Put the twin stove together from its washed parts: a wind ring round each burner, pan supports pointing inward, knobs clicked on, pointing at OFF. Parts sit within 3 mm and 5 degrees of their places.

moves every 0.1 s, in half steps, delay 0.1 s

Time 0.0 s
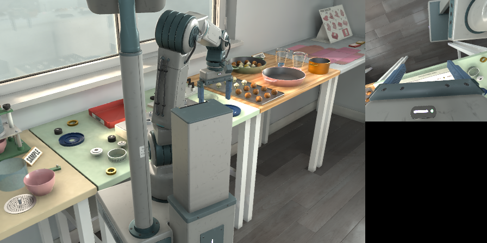C526 R526635565500600501413500451110e493553487

hold
B498500496
B491500485
B482500469
B473501453
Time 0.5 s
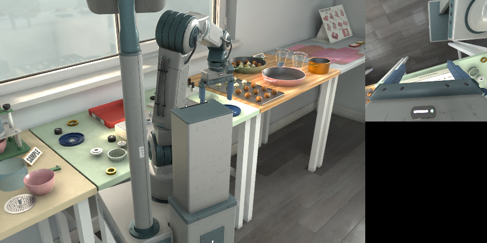C526 R528636562500600501412500453110e493553486

R502500497 B466502440
B461503431
R502500497 B457503427
B455503425
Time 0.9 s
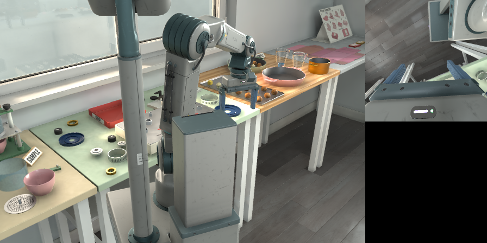C526 R550636537500600501404500471110e500553469

B455503425
B458503427
B462503435
B468502446
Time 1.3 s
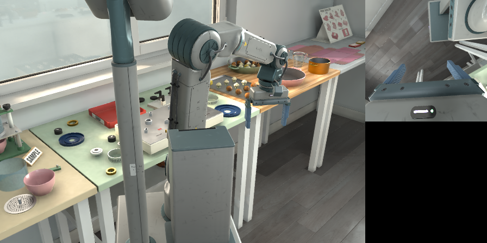C526 R566635507500600501400500492110e503553451

B475501460
R498500503 B484501474
R499500504 B493501487
R499500504 B501501493
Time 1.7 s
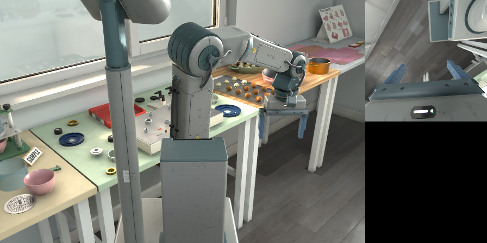C526 R571635494500600501400500501110e503553443

B508501488
B514500476
B520500462
B525499453
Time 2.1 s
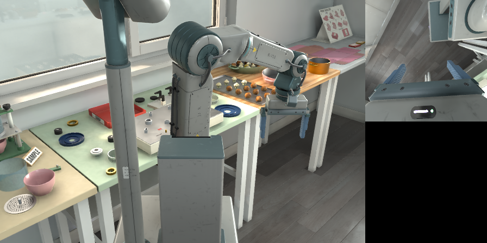C526 R572635495500600501400500505110e503553446

R501500498 B530499444
B535498436
B539498429
B542497423
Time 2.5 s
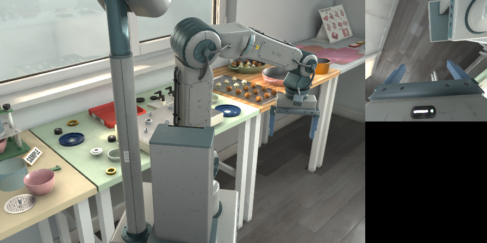C526 R580635496501600501402500520110e504553457

B545497418
B547496414
B548496412
B549495411
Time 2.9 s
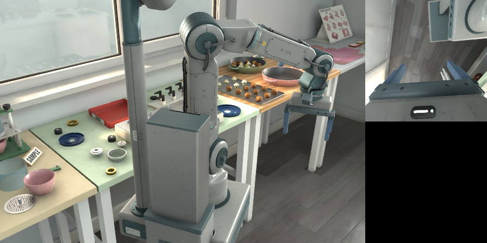C526 R592635496501600501409500542110e508553475

B549495413
B548495416
B546496421
B544496426
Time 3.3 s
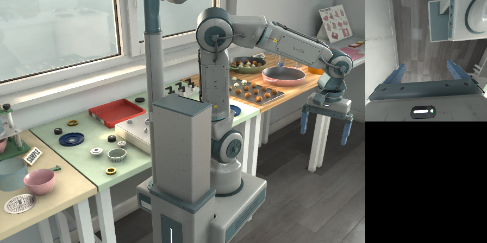C526 R605635491501600501424500565110e520553496

B541496431
B537497437
B532497446
B527498455
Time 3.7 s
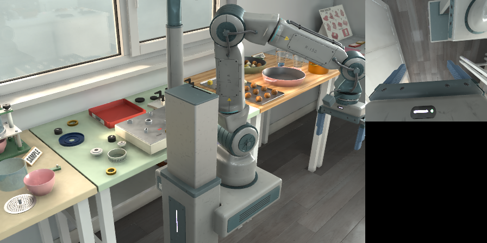C526 R613635486501600500438500578110e531553507

R500500500 B522498464
B517498474
B511499483
B505499492
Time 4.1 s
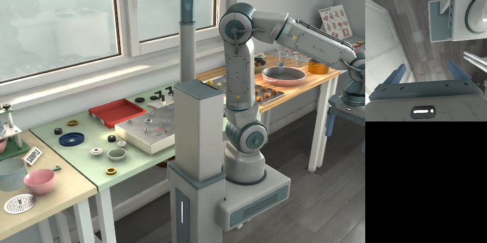C526 R617636484501600500444500583110e536553511

hold
hold
R502500501
hold
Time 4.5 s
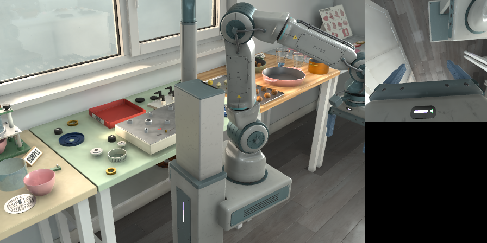C526 R617635484501600500445500583110e537553511

hold
hold
hold
hold
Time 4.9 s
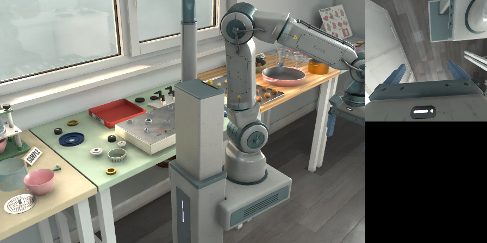C526 R617635484501600500445500583110e537553511

B500500500
B501500503
B502500508
B504500516
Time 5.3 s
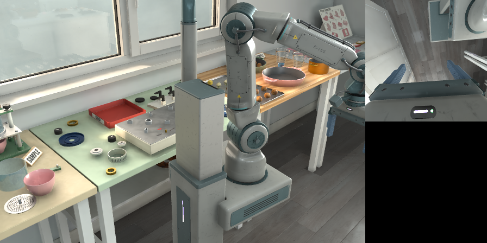C526 R617635484501600500445500583110e537553511

B505500524
B507500531
B509500537
R502500501 B510500543
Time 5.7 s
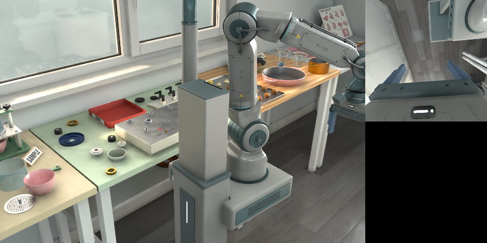C526 R621635490501600500440500580110e539553513

B512501550
B513501556
B515501561
B516501566
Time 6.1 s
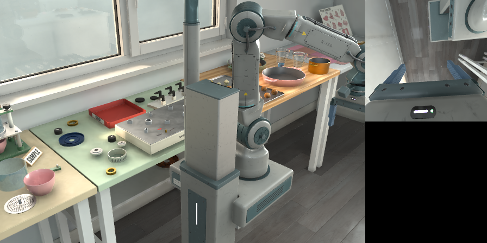C526 R629636508501600501428500569110e544553517

R499500502 B517501571
B518502576
B519502581
B520502584
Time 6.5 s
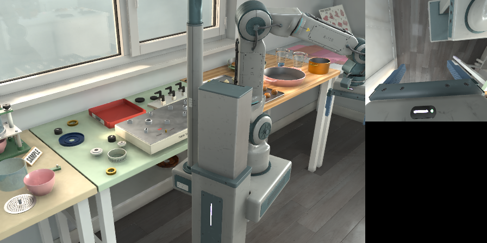C526 R633636527501600501417500556110e548553521

B521502586
B522502589
B522502591
B522503593
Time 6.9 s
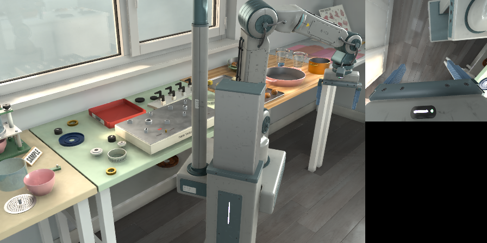C526 R634636555501600501406500534110e553553528

B522503593
B523503593
B523503591
B523503591
